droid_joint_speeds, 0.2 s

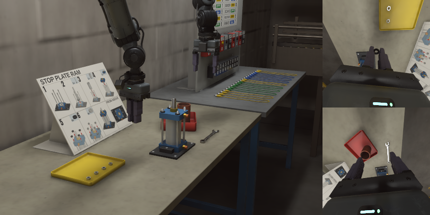R joints 82 63 -124 122 -56 -23 52, 303 -311 255, 0 0 -100, -100 0 0, 76. L joints 69 30 -119 96 -52 -22 50, 369 166 157, 1 0 -100, 98 -22 1, 16. Torso joints 713. Base. Camera -311 1336 564, 43 -86 -26, -89 -45 1

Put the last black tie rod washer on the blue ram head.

[0.00, 0.01, 0.00, 0.00, 0.00, 0.00, 0.00, 0.20, 0.07, -0.42, 0.21, 0.38, -0.56, -0.15, 0.57, 0.87, -0.001, 0.000, 0.000, 0.00]
